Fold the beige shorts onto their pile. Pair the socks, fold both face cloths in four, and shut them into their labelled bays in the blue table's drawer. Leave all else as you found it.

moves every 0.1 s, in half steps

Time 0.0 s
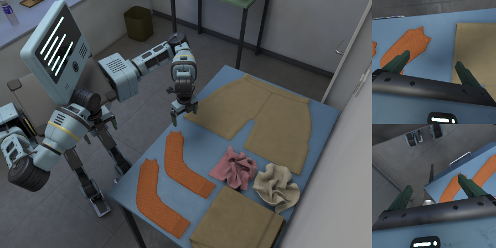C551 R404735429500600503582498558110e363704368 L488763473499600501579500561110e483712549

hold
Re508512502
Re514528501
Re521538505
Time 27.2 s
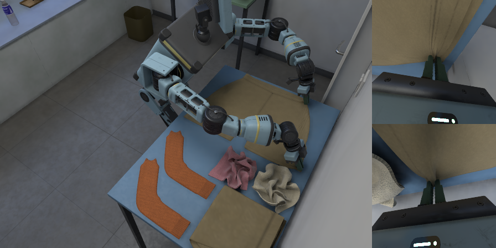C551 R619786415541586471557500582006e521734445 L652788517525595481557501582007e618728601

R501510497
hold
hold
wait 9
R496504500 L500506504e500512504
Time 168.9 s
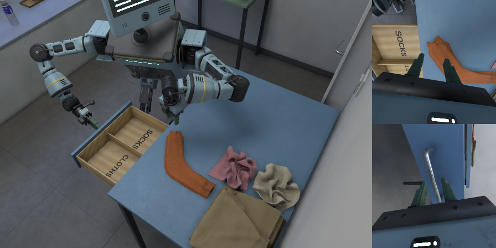C551 R367812498574539445531408476035e296735572 L474762468500600501567501426047e547725484

R483494511502504499500 L502516428498512501500
R482494510502504499500 L502516428499510498500e489502492
R481494510500506500500e498502535 L502518428499510498504
R481494510500506500500e499504539 L502520428498512501500
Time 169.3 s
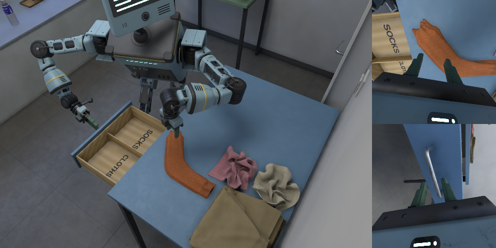C551 R364811500572539442530408475035e296734578 L474766454500600501561500421051e544727482

R480496513500508500500 L503522430498512501503
R481492510500510500500 L504522432497512499500
R478494510500512500500 L504526432499510498503
R475496509500512500500 L504528432500510500500
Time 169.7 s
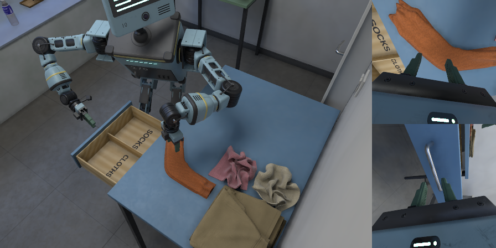C551 R359809503567539437528408472035e296735586 L475772438500600501554500416057e539729480

R476496511500512500500 L505530434498510501500
R478496510500512500500 L506530440498510501500
R480498509500510500500 L504528445500510500503
R482498505500508500500 L504524457500508500500
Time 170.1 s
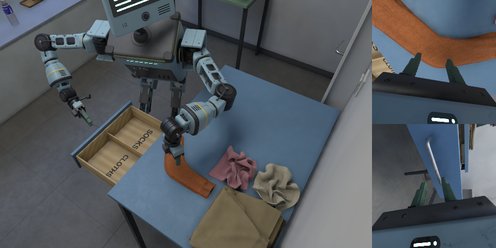C551 R354809505562539432526408470035e296734593 L476778425500600501547501412060e533732477

R486498503500506500500 L502518470
L502510483497502499500
hold
R500500500
hold
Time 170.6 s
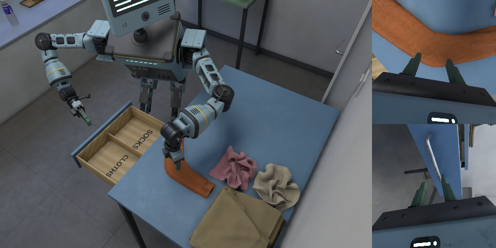C551 R353809505560539430525408470035e297734595 L476780422500600500546500411060e531732476

hold
hold
hold
L498500501
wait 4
R497500495501502502500
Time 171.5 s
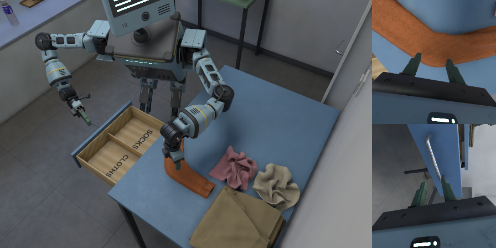C551 R353809505560539430525408470035e297734595 L476780422500600500546500411060e531732476

R493500488500504504500
R488498477500504509500
R483498468500504513500
R477496462500508516500
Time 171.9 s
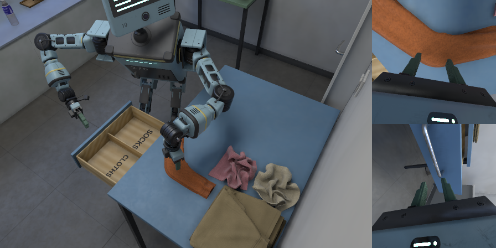C551 R350808500554544429531410468035e296734593 L476780422500600500546500411060e531732476

R474494457501510518500
R473492453502510521500
R468490449504510525500
R465486448505510527500
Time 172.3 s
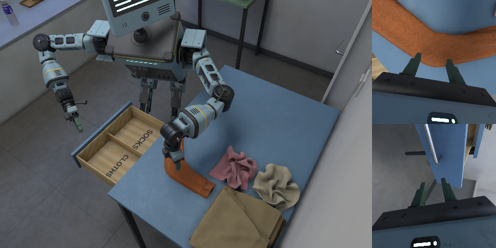C551 R343806490541553426543417464035e296734589 L476780422500600500546500411060e531732476

R466482450507510526500
R468476454510508527500
R470472457513506527500
R474470464515504528500e500492475
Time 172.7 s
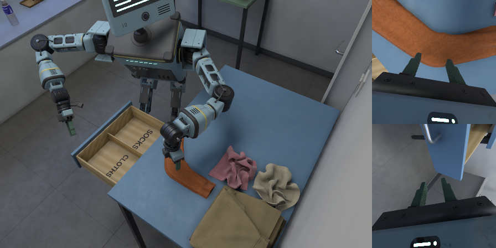C551 R337801480525566429555430455035e295731583 L476780422500600500546500411060e531732476

R480468472519502526500e499494473
R486464483522498524500e502494470
R493458490522496524500
R500456500524492523500
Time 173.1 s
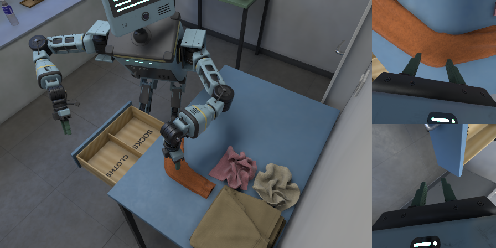C551 R334793477513580441567449446035e295730577 L476780422500600500546500411060e531732476

R505452509527488520500
R510450518527486517500e504486470
R513450525527482517500e504488470
R515450533529478516500e504486473
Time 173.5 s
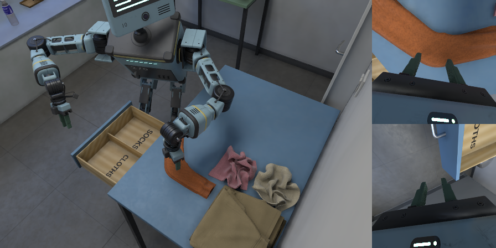C551 R337782481508591460579470447035e296726571 L476780422500600500546500411060e531732476

R516446537528478514500e505486475
R516448539527476513500
R516448542526474511500
R514450542524474510500
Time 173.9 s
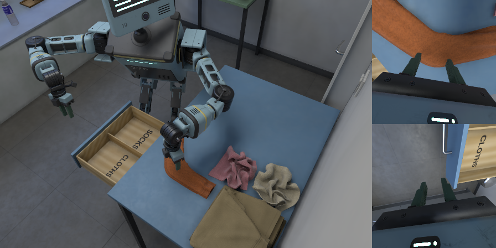C551 R341770490506598480590486458035e297723566 L476780422500600500546500411060e531732476

R511454542521476509500e504490482
R509456538520478507500e506492481
R507462535517480507500e505492484
R505468529515482506500
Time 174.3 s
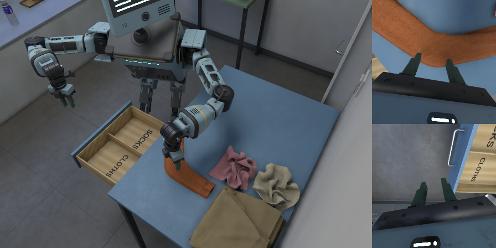C551 R343761498502600494596496472035e298721563 L476780422500600500546500411060e531733476

R504474525512486505500
R501480518509490504500
R499488512505494502500
R500494504503496501500
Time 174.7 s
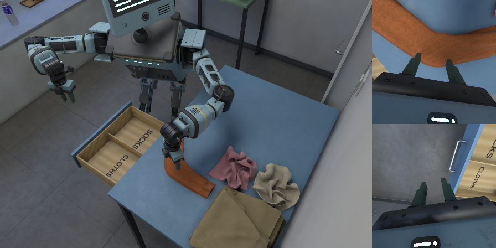C551 R343757502500600500598500479035e298719562 L476780422500600500546500411060e531733476

R501498502
hold
hold
hold
L503504501
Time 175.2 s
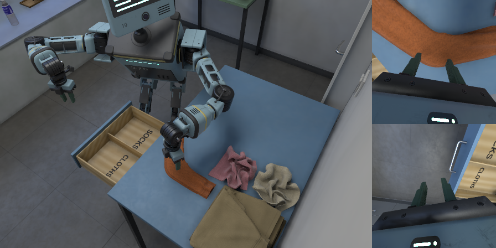C551 R343757502500600500598500480035e298719562 L476780422500600500546500411060e531733476

L503510501
L503518501
L504522503
L505522502
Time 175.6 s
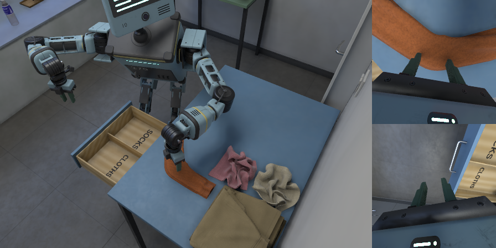C551 R343757502500600500598500480035e298719562 L477784423500600500546500411060e532734477

L504520500
L503518501
L503514501
hold
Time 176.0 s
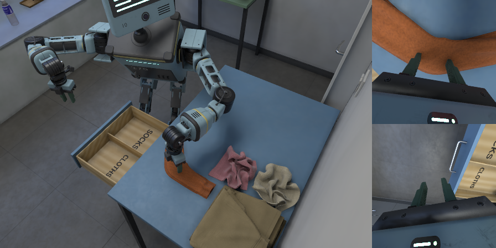C551 R343757502500600500598500480035e298719562 L478787423500600500546500411060e532736477

L500502500
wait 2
L500502500
L500504500
L500506500
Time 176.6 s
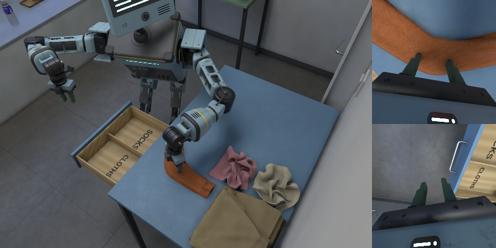C551 R343757502500600500598500480035e298719562 L478788423500600500546500411060e532736477

L500508500
L500508500
L500508500
L500510500
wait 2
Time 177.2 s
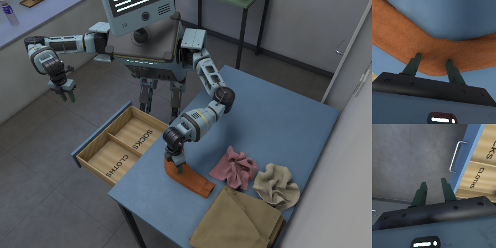C551 R343757502500600500598500480035e298719562 L478788423500600500546500411060e532737477

hold
hold
L500508500
hold
hold
L500508500500500500492
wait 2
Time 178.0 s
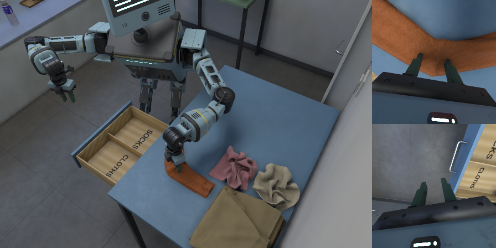C551 R343757502500600500598500480035e298719562 L478788423500600500546500411053e532737477

hold
L502510499500500500492
hold
L503508501
hold
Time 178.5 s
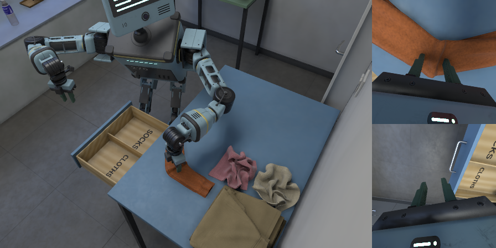C551 R343757502500600500598500480035e298719562 L478788423499600499545500411045e533737477

L501510502502500499492
hold
L502508499
hold
L501510502499500498492
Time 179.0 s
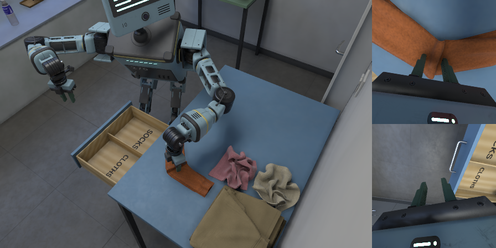C551 R343757502500600500598500480035e298719562 L478788423499600500545500411037e532737477

hold
L503508501
L502508499502500499500
L502510499502500499493
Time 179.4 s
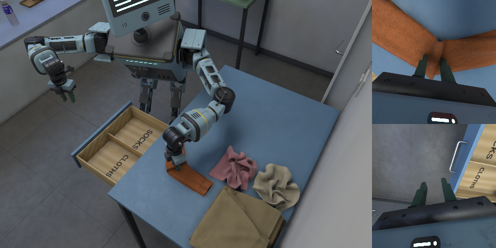C551 R343757502500600500598500480035e298719562 L478788423500600500545500411030e532737477

hold
L501508502
hold
L503510501500500500491
hold
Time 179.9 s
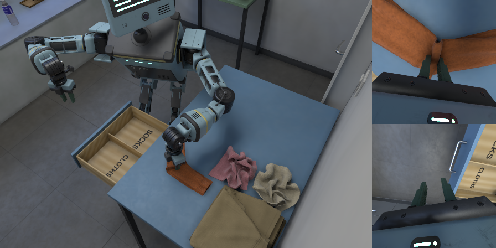C551 R343757502500600500598500480035e298719562 L478788423500600499545500411015e533737477

hold
L502508499
L503508501502500499494
hold
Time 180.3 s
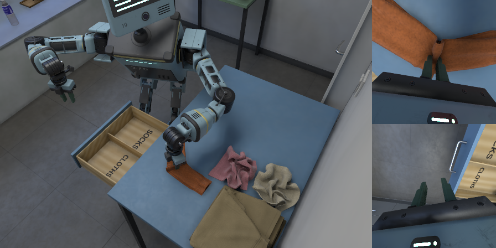C551 R343757502500600500598500480035e298719562 L478788423500600499545500411010e533737477

L501510502
hold
L501508502502500499495
L501510502502500499495
hold
L502508499
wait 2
